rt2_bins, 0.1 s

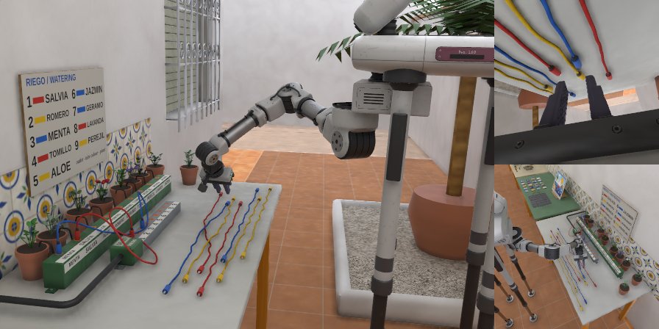R 718 -182 76, 0 -66 -75, 100 1 -1, 26. Base. Camera 89 1435 592, 31 -92 -23, -95 -32 2

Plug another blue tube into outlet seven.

0 127 128 126 126 128 130 196 128 128 128
